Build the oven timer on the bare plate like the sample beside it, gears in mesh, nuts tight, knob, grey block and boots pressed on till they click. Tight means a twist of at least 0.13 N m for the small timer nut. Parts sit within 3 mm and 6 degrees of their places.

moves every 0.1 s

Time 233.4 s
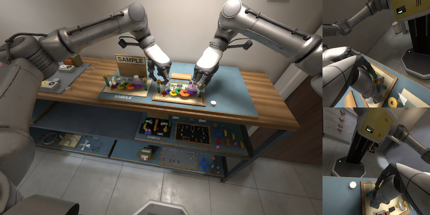C547 R546588361499600500430499428005t517535623i518566624m507547580r489543571e612544312 L499588368499600500412499547011t517469621i518429624m507453572r489457564e409546337

R500499498500523499500t501509496i502491496e516498489 L500499498500442499500t500501501m500500505r500500504
R500499498500544500500t501510497i501493497m500500496r500500497 L500499498501442499500i499500500m500500506r500500505e464484479
R501499499500552500500t501510497m500500497r500500497 L500498498501445499500m500500505r500500505
R501499499500553500500t501509497m500500497r500500497e536488468 L500499497501448499500t500499500i500501500m500500504r500500504
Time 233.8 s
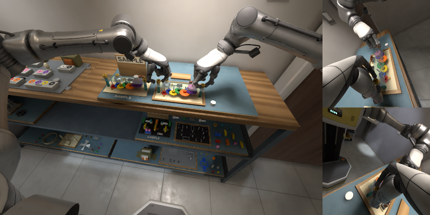C547 R545588361501600500404501472003t517536622i519565623m507547576r489543567e622542304 L498588369498600499403498477012t516469622i518429624m507453578r489457569e394539329

R500499500501554501500t501509497m500500497r500500497 L501499498501447499500t501495500i501505500
R500499500502554501500t501509497i501493497m500500497r500501497 L501499499501446499500
R501499499501552501500 L501499499501447499500t501495500i500505500
R500499498501551501500t500509497m500500497r500501497 L500500500501449500500t501495500i500499500
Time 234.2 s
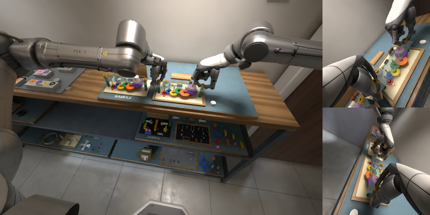C547 R546588361501600499412501547003t517537622i518566623m507547572r489544564e633535293 L499588368500600498446499416006t517465622i518432624m507453580r489457571e397540331

R499499498501551500500e504510497 L500499500502460501500t500499500i500502499
R499499499501554500500t500507497m500501497r500501498 L500499499502480501500t500497499i501505498m500500499r500500499
R500499500502557500500t500504499i501496499m500500499r500501500 L500499499501507501500t500494497i501509496m500500497r500500497
R499498499502558499500t500500501i500499500m500500502r500500501 L499499499500534500500t500492497m500500496
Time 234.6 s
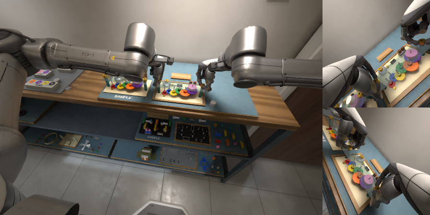C547 R545588361499600499480501598004t517537622i519566623m507547569r489545562e632538294 L499588368499600500466499406004t517463622i518433623m507453578r489457569e402540334

R499498499502545499500t500499500i500501500 L498499499500550500500t500495498i500505498r500500497
R500499499501523499500r500499501 L498499499500556500500i501505498m500500497r500500497
R501499499500495499500t500499499i500501499 L500499499500556499500t500495499i501507498m500500497r500500497
R501499499500469499500t500499500 L500498499500554499500t500494498i501508497m500500497r500500497
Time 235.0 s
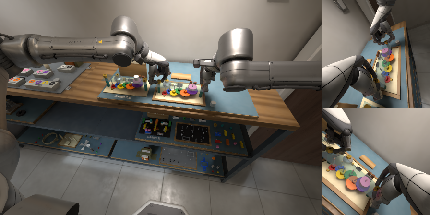C547 R545588361500600500499500600006t517535622i518568623m507547571r489544563e627539300 L499588368499600500409499459004t517463622i518433623m507453574r489457566e393539329

R501499498500453500500t499496500i499503500 L500498500500553499500t500493498i501509497m500500497r500499497
R502500498500445501500t499497500 L500499499499555500500t500493497m500500497r500499497
R501499500500444501500 L501499499499556500500t500493498m500500497r500499497
R501499501500445501500t500499500m500500501r500500501 L500499499499554499500t500493497m500500497
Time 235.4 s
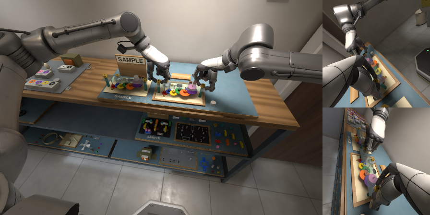C547 R545588361501600499437501578010t517532622i518571623m507547571r489544563e634538292 L499588369499600501404499526004t517463622i518433624m507453571r489455562e401542334

R500498501500447501500t500499500i500499500m500500505r500499505e499497501 L500499498499553500500t500495498i501506497m500500499e547510522
R499497500500447501500t500499500m500500506r500499506 L500499498499554501500t500498499i500502499m500500501r500500501
R499497499500445501500t500501500m499500507r500499507 L501498499499551501500t500501500i500499500m500500502
R498497499499443502500t501504500i501496500 L501498499499533501500
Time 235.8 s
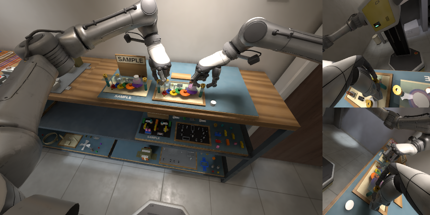C547 R546588361501600500400501501010t517532622i518570623m507547579r489543570e630539297 L499587369501600500453500588005t517465622i518433624m507453571r489455562e419545341

R498498499499442501500 L500498498500513501500t500501500i500498500
R498498498500442501500t501505500i501495500e455509537
R497498498500446500500t501504500i500495500 Lt500502500i500496500
R498498499499465500500t500501500i500499500 Lt500503500i500498500
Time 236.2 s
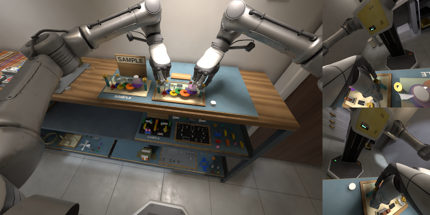C547 R546588361500600501428500431005t517535623i519565624m506547580r489543571e614544310 L499587368500600500458500591009t517467622i518429624m507453571r489455563e423545342

Rt500504498i500497498m500500499r500501499
Rt501508497i501494496m500500496r500500497
Rt501509497i501492496r500500497 Lt500501500m500500504r500501504
Rt501508498i501494498m500500497r500500497 Lm500500506r500501506
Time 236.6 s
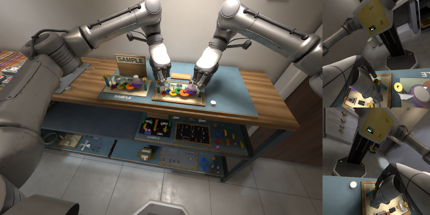C547 R545588361500600500431500428003t517536622i519565623m506547576r489543568e610544312 L499587368500600500458500591011t517469622i518429624m507453573r489456565e423545342

Rt500506498m500500497r500500497 Lm500500507r500501506
Rt500507498m500500497r500500497 Lr500500504
Rt501508497i501493497m500500497r500500497 Lm500500503r500500503
R499499499500512500500t501508497m500500497r500501497 L500500499500488500500
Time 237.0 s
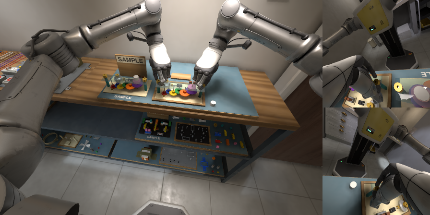C547 R545588361500600500430500429004t517536622i519565623m507547573r489543565e610544312 L499587368500600500456500590011t517469622i518429624m507453579r489457571e423545342

R499499499501534500500t500508497m500500497r500501497 L500500499500466500500e471496491
R499498498501550500500t500507498i500494498m500500497r500501497e539494472 L499499499500449500500
R499498498500556500500t500506499i500495498m500501497 L498498498500443499500e449492480
R499499499500556500500t500507498r500501498 L498497499501443499500
